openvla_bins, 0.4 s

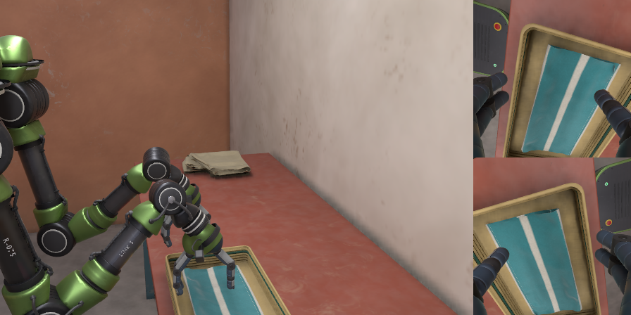R -73 295 1128, 3 96 29, -100 5 -6, 100, tips 0 -59 145, 12 58 146, -12 57 146. L -139 223 1380, 4 96 27, 91 -14 38, 99, tips 0 58 146, 12 -58 147, -12 -58 146. Base. Camera 1539, 0 -96 -28

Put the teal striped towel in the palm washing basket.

128 106 122 128 128 128 203 128 128 128 128 128 128 128 128 128 128 106 121 128 128 128 202 128 128 128 128 128 128 128 128 128 128 128 128
